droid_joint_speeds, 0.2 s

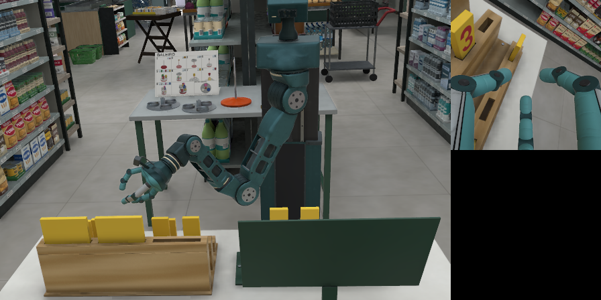R joints 56 25 121 17 -83 104, 367 -472 1036, 10 -81 -57, -99 -11 -1, 44, tips 0 -31 152, 26 15 152, -26 15 152. Torso joints 631. Base. Camera 1604 69 1696, -91 -17 -37, -16 99 -5

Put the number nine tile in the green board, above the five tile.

[0.26, 0.32, -0.94, 0.25, 0.49, -0.37, 0.70, 0.000, 0.000, 0.000, 0.000, 0.000, 0.000, 0.000, 0.000, 0.000, 0.000, 0.000, 0.000, 0.00]
